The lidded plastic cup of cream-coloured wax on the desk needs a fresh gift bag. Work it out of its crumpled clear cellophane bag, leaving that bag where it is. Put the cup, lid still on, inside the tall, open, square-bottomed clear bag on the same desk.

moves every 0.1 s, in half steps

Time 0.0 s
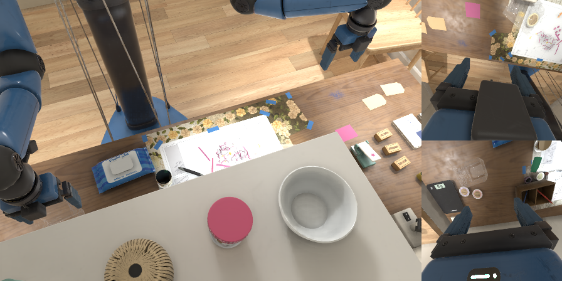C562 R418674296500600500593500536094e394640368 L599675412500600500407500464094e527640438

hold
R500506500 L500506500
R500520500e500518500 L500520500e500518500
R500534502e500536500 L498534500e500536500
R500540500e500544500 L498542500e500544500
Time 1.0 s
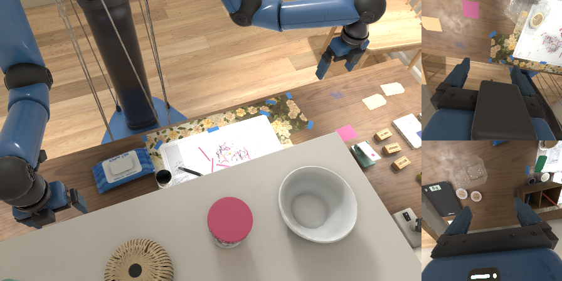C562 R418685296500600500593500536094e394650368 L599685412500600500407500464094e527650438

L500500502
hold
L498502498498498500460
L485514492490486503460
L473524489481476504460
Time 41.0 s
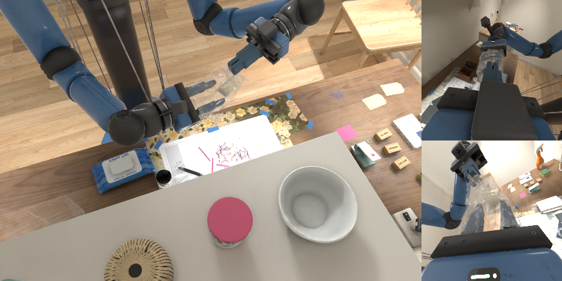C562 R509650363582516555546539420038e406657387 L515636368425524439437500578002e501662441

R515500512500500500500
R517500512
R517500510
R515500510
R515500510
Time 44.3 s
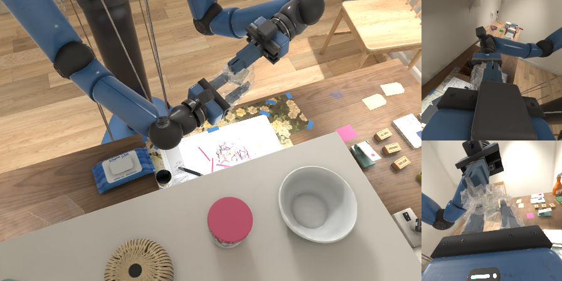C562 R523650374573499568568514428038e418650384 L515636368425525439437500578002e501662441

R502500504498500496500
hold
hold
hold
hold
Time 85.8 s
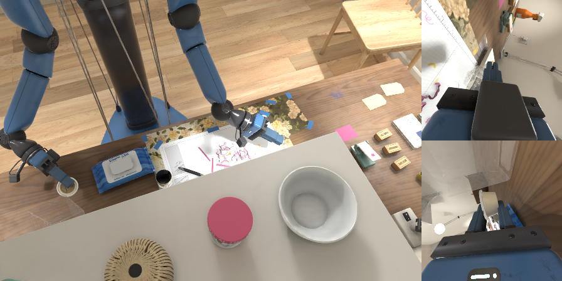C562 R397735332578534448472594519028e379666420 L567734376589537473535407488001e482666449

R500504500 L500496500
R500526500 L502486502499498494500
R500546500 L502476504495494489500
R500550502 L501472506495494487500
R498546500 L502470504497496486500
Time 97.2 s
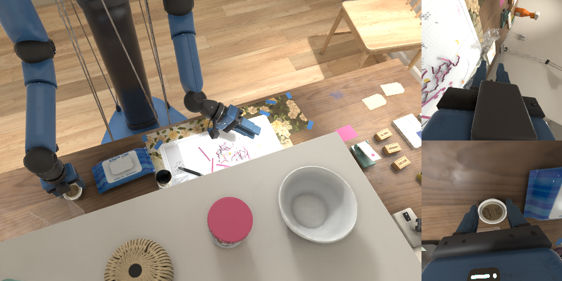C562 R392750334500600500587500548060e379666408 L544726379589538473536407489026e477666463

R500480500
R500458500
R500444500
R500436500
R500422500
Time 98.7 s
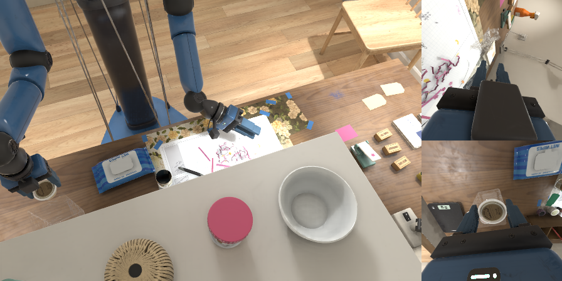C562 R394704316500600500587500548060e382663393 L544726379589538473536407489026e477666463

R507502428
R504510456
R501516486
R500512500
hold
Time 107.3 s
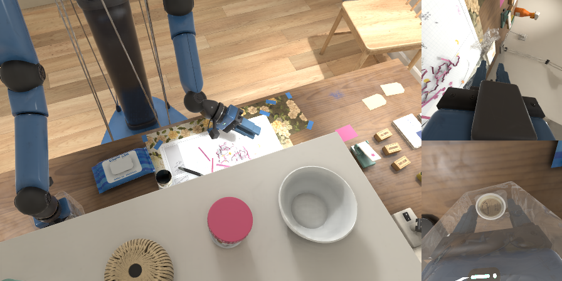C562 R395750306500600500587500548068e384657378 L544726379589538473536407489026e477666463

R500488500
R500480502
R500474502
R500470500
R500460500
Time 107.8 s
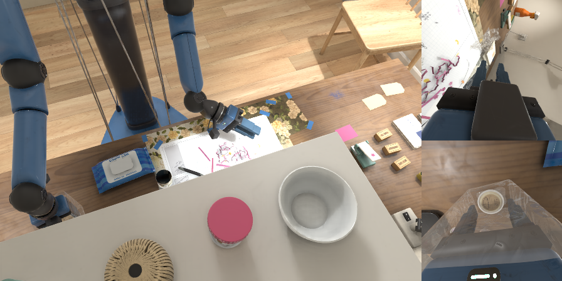C562 R395744306500600500587500548068e383659381 L544726379589538473536407489026e477666463

R500450500
R500444500
R500442500
R500444500
R500444500
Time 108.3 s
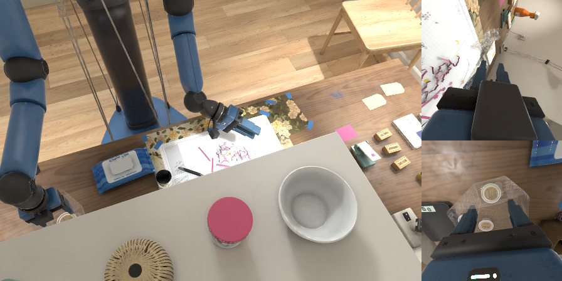C562 R395729306500600500587500548068e383661385 L544726379589538473536407489026e477666463

R500444500
R500444500
R500442500
R500444502
R497444508
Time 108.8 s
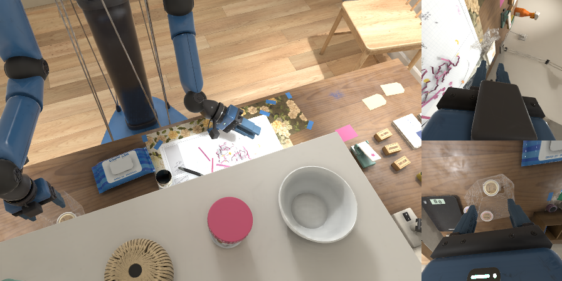C562 R395711307500600500587500548068e383661385 L544726379589538473536407489026e477666463

R494446516
R492452521
R492462521
R492472517
R495480512
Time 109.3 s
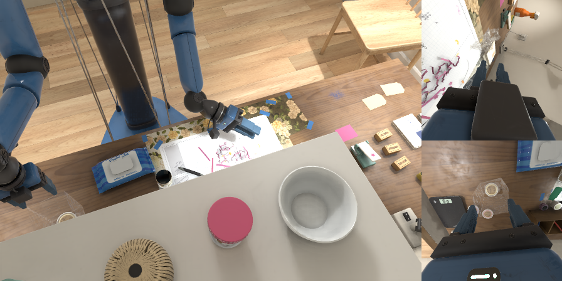C562 R393700312500600499587500548068e382662388 L544726379589538473536407489026e477666463

R497490506
hold
hold
hold
hold
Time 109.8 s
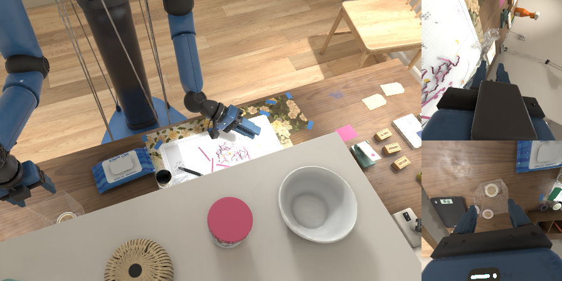C562 R393700312500600500587500548068e382662389 L544726379589538473536407489026e477666463

hold
hold
hold
hold
hold
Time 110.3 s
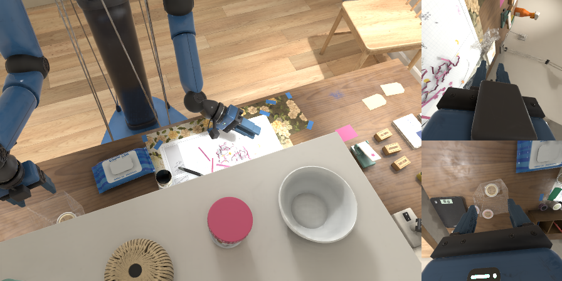C562 R393700312500600500587500548068e382662389 L544726379589538473536407489026e477666463

done
